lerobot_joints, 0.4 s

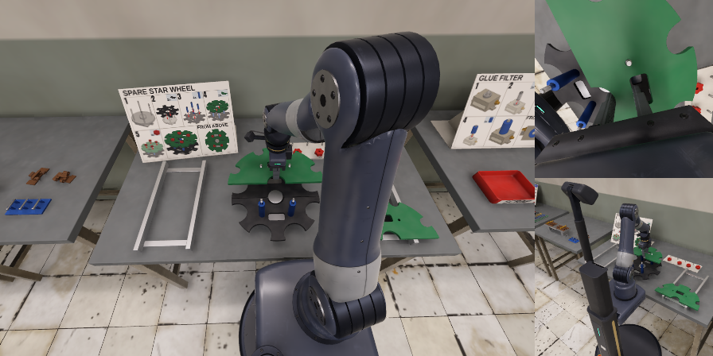R joints -14 29 97 0 53 -74, 452 98 157, 0 0 -100, 100 -4 0, 33. Torso joints 539. Base. Head -3 54. Camera 14 150 734, 58 -3 -81, -5 -100 0
{"j1.pos": -14.0, "j2.pos": 29.4, "j3.pos": 97.4, "j4.pos": 0.1, "j5.pos": 53.4, "j6.pos": -74.0, "grip.pos": 30, "t1.pos": 539.0, "forward.pos": 0.0, "left.pos": 0.0, "turn_left.pos": 0.0, "pan.pos": -3.0, "tilt.pos": 54.5}

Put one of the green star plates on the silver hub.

{"j1.pos": -14.0, "j2.pos": 29.7, "j3.pos": 97.8, "j4.pos": 0.0, "j5.pos": 52.6, "j6.pos": -73.9, "grip.pos": 0, "t1.pos": 539.2, "forward.pos": 0.0, "left.pos": 0.0, "turn_left.pos": 0.0, "pan.pos": -3.0, "tilt.pos": 54.5}
